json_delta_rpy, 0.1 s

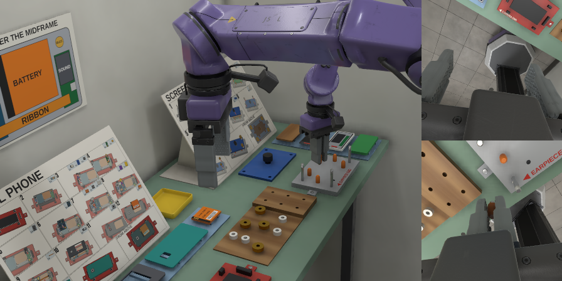R 378 -291 117, 1 0 -100, -75 -66 -1, 11. L 518 276 394, 0 0 -100, 0 -100 0, 94. Base. Camera 328 1031 803, 22 -88 -43, -97 -21 -7

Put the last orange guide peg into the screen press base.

{"right": {"position": {"x": -7.0, "y": -11.6, "z": -11.0}, "grip": 0.00}}
